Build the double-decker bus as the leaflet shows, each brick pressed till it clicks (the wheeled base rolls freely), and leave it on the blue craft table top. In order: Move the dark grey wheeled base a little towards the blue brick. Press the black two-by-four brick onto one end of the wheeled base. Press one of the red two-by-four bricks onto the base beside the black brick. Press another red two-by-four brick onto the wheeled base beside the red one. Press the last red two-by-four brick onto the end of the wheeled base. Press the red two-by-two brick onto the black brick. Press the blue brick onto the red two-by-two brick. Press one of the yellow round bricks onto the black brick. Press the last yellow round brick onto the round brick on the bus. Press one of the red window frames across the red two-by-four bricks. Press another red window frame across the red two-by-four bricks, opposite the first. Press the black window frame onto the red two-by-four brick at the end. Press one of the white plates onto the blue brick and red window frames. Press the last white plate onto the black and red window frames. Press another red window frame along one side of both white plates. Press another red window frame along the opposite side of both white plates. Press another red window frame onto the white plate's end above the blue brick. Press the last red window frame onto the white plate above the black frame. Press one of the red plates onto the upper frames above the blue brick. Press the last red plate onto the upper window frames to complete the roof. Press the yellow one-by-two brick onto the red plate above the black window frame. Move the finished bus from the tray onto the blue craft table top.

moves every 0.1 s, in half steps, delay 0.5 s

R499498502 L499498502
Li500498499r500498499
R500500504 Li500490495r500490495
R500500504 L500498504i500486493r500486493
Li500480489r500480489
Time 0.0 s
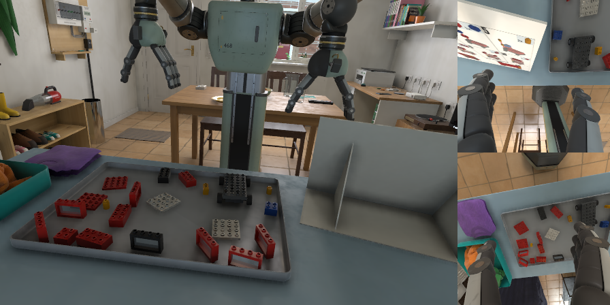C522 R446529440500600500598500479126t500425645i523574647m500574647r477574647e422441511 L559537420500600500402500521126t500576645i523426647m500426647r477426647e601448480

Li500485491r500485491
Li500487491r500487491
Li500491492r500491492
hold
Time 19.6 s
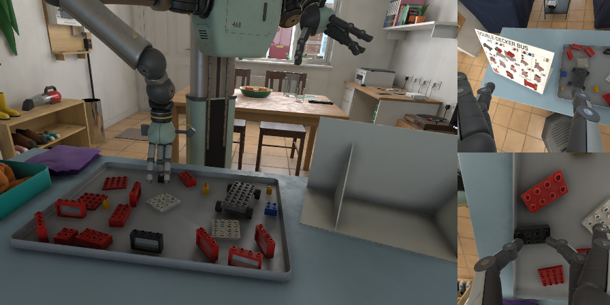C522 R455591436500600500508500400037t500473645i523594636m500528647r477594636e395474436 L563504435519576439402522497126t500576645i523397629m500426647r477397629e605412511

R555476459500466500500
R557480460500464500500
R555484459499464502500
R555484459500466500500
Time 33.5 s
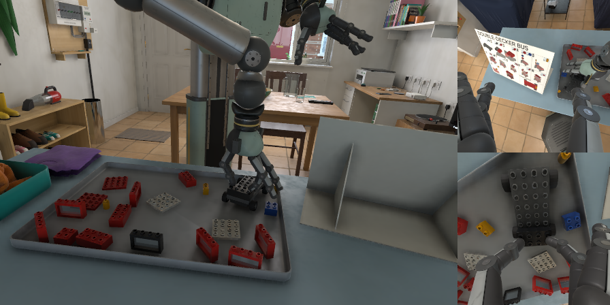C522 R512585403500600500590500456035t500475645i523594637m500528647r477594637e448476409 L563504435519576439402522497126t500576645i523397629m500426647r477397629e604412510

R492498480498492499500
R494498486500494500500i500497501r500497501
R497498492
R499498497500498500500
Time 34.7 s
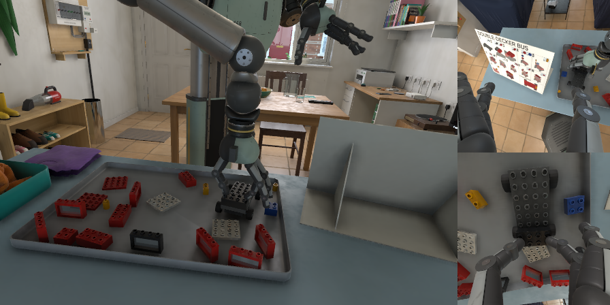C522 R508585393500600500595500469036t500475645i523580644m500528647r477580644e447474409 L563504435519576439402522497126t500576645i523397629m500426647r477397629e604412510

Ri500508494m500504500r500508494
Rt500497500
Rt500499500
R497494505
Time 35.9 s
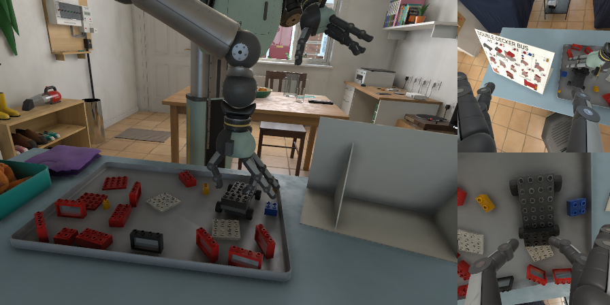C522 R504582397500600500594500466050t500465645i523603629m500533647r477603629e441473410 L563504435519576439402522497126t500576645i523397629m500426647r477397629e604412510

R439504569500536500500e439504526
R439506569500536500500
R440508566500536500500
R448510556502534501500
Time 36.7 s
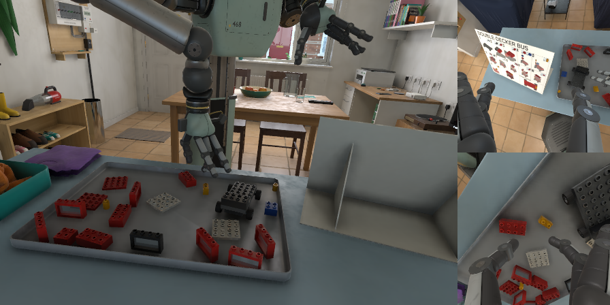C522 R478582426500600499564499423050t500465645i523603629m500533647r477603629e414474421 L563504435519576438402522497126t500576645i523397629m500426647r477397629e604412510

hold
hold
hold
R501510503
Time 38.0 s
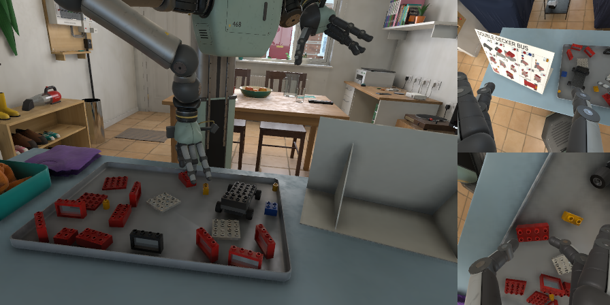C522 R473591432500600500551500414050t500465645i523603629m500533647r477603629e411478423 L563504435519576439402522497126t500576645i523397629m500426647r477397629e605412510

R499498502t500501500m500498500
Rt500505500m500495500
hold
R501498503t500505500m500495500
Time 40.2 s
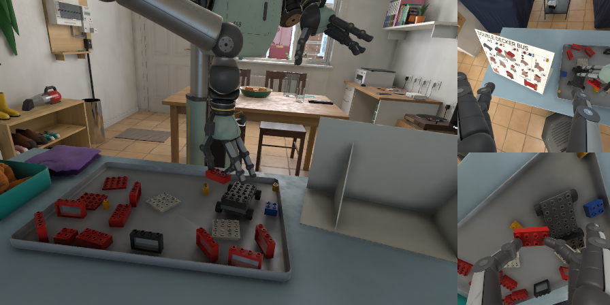C522 R504578408500600500587500450036t500471645i523589639m500524646r477589639e437471411 L563504435519576439402522497126t500576645i523397629m500426647r477397629e604412510

R503504499
R500500500500500500500i500498501r500498501
hold
hold
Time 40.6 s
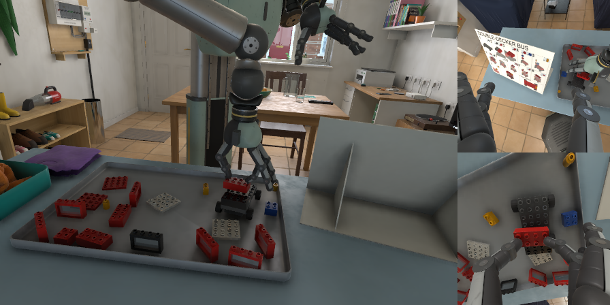C522 R512581402500600500595500469036t500471645i523583643m500524646r477583643e447472409 L563504435519576439402522497126t500576645i523397629m500426647r477397629e604412510

hold
R503504499499498502500
R505510498500498504500
R504510497
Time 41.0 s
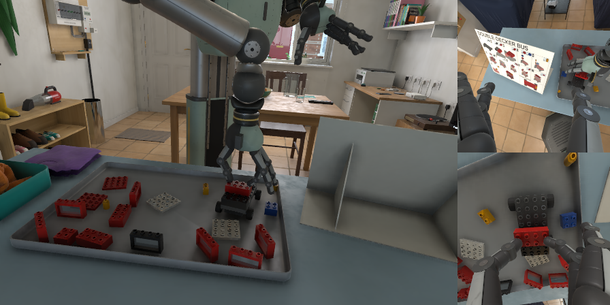C522 R512581402500600500595500469036t500471645i523581644m500524646r477581644e448473409 L563504435519576438402522497126t500576645i523397629m500426647r477397629e604412510

R500506496
R498504499
hold
R499502502
R499502502
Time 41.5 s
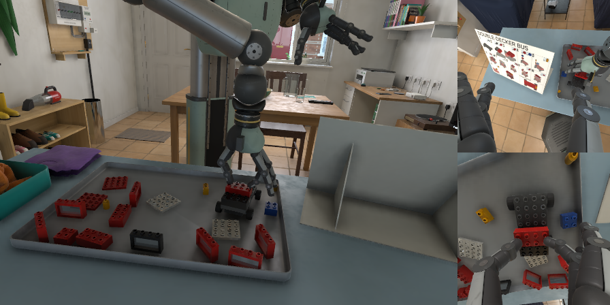C522 R512583401498600500595502470036t500471645i523581644m500524646r477581644e450474408 L563504435519576439402522497126t500576645i523397629m500426647r477397629e604412510

hold
R496500503i500499500m500493498r500499500
R498500504m500494498
R501500503m500493498
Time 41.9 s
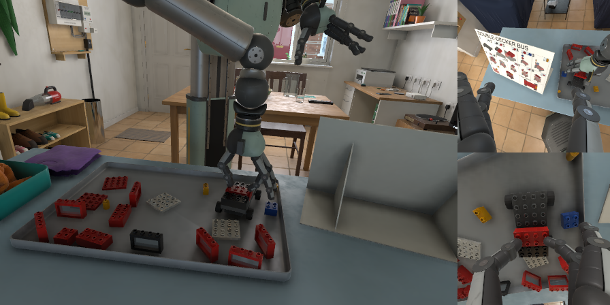C522 R512584400498600500595502470036t500471645i523581644m500524646r477581644e450474408 L563504435519576439402522497126t500576645i523397629m500426647r477397629e604412510

R504500502t500506499i500499500m500490498r500499500
R506500501t500508498m500488497
R504500502t500509497i500499501m500487496r500499501
R499500502t500511497m500485495
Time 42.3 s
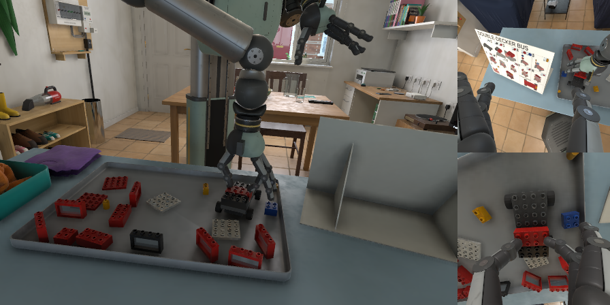C522 R512584400498600500595502469036t500472645i523580644m500525646r477580644e450474408 L563504435519576438402522497126t500576645i523397629m500426647r477397629e604412510

R498502504t500513497m500484495
R497502505i500499500r500499500
R498504504t500512497i500499500r500499500
R499508502
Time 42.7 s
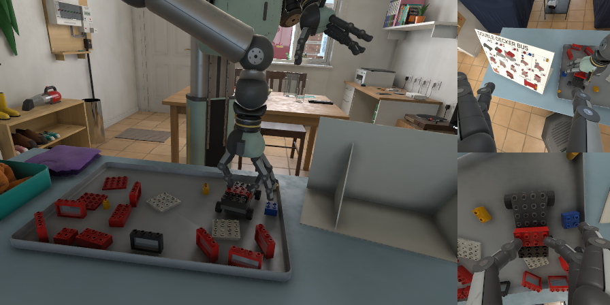C522 R512584400498600500595502469036t500471645i523579644m500524646r477579644e451474408 L563504435519576438402522497126t500576645i523397629m500426647r477397629e604412510

R501514503
R501520503
R501524503
R499528502
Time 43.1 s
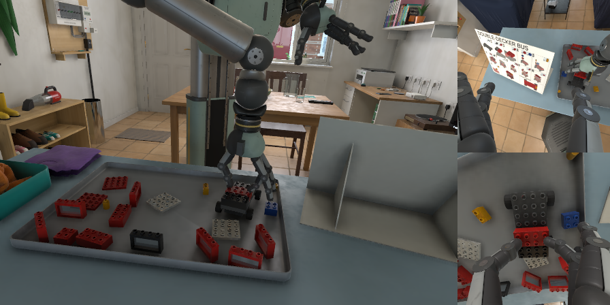C522 R512584400498600500595502470036t500471645i523578645m500525646r477578645e450474408 L563504435519576438402522497126t500576645i523397629m500426647r477397629e604412510

R499528502
R498530504
R496530503
R496528503
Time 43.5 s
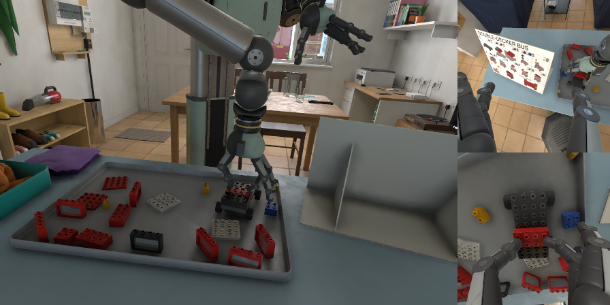C522 R512585400498600500595502469036t500470645i523578645m500524646r477578645e451475408 L563504436519576438402522497126t500576645i523397629m500426647r477397629e604412510

R495520504e497504501
R495510504e493498501
R495504504e493498501
R496500503
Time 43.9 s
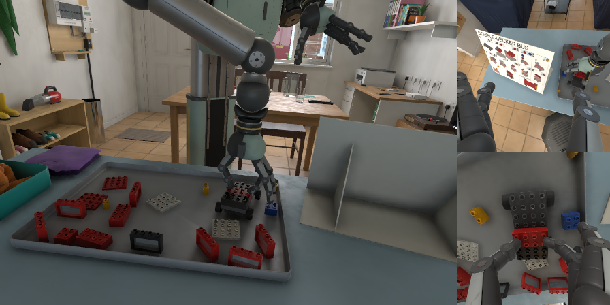C522 R513586400497600500595502469036t500469644i523578645m500523645r477578645e452476408 L563504436519576438402522497126t500576645i523397629m500426647r477397629e604412510

hold
R498500504
hold
hold
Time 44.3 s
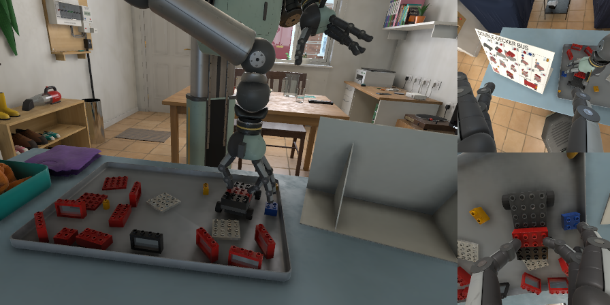C522 R512586400498600500595502470036t500470644i523578645m500523645r477578645e452475408 L563504435519577439402522497126t500576645i523397629m500426647r477397629e604412510

R501500503
Rt500508498i500507497m500489497r500507497
Rt500500499i500514492m500500499r500514492
Rt500495501i500521487m500508501r500521487
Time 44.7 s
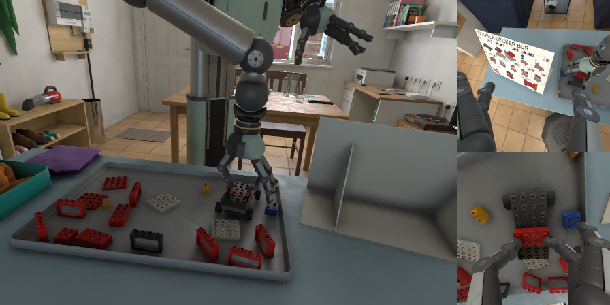C522 R512585400498600500595502469036t500471644i523578645m500524646r477578645e451474408 L563504435519576438402522497126t500576645i523397629m500426647r477397629e604412510

Rt500494501m500509501
Rt500493501i500511492m500510501r500511492
Rt500493501i500506495m500509501r500506495
Rm500502500
R499498502t500496500
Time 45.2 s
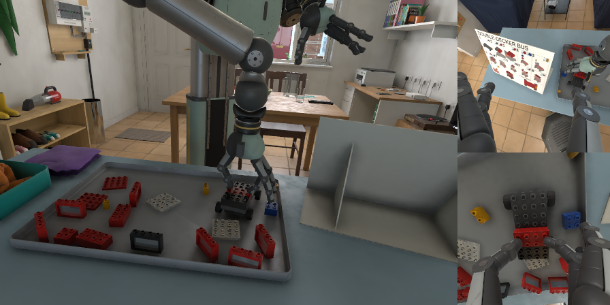C522 R512585400498600500595502469037t500471644i523590639m500525646r477590639e451474408 L563504435519576438402522497126t500576645i523397629m500426647r477397629e604412510

R491490500m500498500
R479480498t500500499i500501499m500499500
R459476492500510500500t500502500
R440478489500520500500
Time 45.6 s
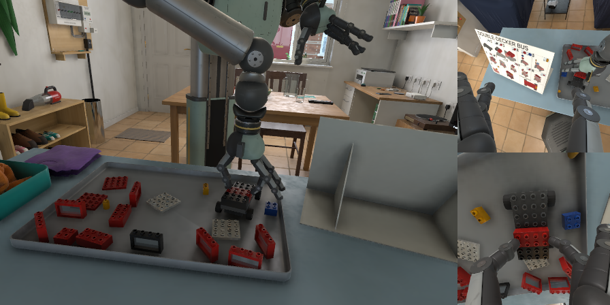C522 R512586400498600500595502470052t500465645i523601631m500535647r477601631e451475408 L563504435519576439402522497126t500576645i523397629m500426647r477397629e604412510

R431484486501530498500
R424490485500536500500
R424494485500538500500
R425496483498540499500e440494520
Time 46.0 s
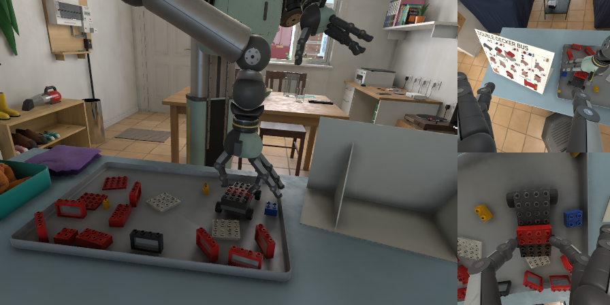C522 R509583399498600500595502469053t500463645i523602629m500534647r477602630e446473409 L563504435519576439402522497126t500576645i523397629m500426647r477397629e604412510

R425498483498540499500
R424498485500538500500
R424500485500538500500
R423500484500538500500
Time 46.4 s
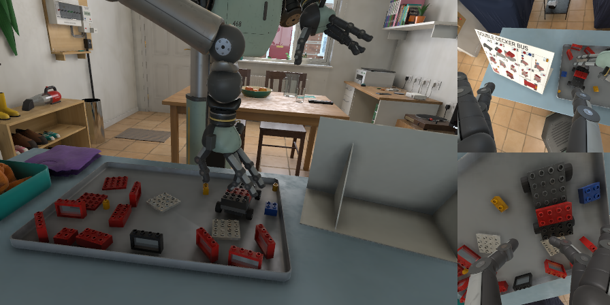C522 R493581396499600501585502448051t500464645i523603629m500534647r477602630e430472413 L563504435519576438402522497126t500576645i523397629m500426647r477397629e604412510

R424500485500538500500
R426502486500538500500
R426502486499538502500
R427502484497538501500
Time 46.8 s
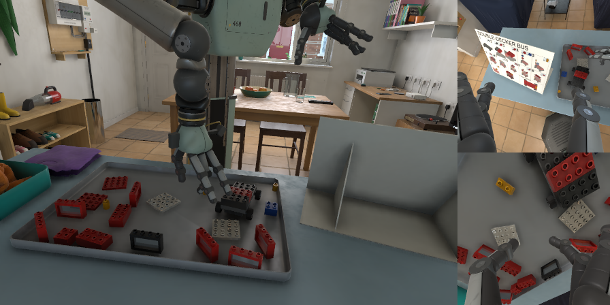C522 R477580392500600501567501425051t500465645i523603629m500534647r477602630e417471418 L563504435519576438402522497126t500576645i523397629m500426647r477397629e604412510

R427504484498538499500
R427506484500538500500
R440508489500534500500
R456508493500528500500
